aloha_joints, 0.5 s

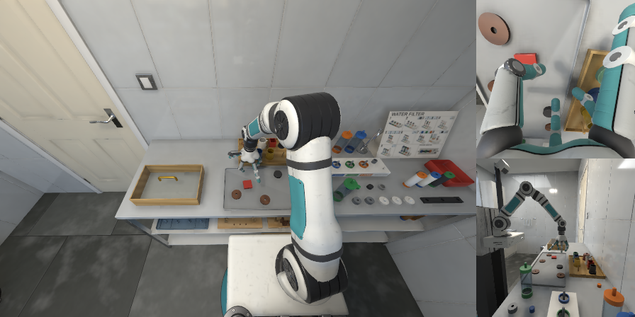R joints -14 32 107 0 41 61, 563 122 95, 0 0 -100, 68 -74 0, 63, tips 0 -40 147, 113 -36 129, 23 32 146, -23 32 146, -111 -36 131. Torso joints 699. Base. Camera 19 187 820, 64 -1 -77, -1 -100 0
[-0.236, 0.554, 1.869, -0.002, 0.714, 1.064, 0.40, 0.000, -0.040, 0.147, 0.113, -0.036, 0.129, 0.023, 0.032, 0.146, -0.023, 0.032, 0.146, -0.111, -0.036, 0.131, 0.699, 0.000, 0.000, 0.000]

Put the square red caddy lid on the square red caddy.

[-0.283, 0.526, 2.086, -0.009, 0.527, 1.256, 0.40, 0.000, -0.039, 0.147, 0.113, -0.036, 0.130, 0.023, 0.033, 0.146, -0.023, 0.032, 0.146, -0.113, -0.037, 0.130, 0.699, 0.000, 0.000, 0.000]
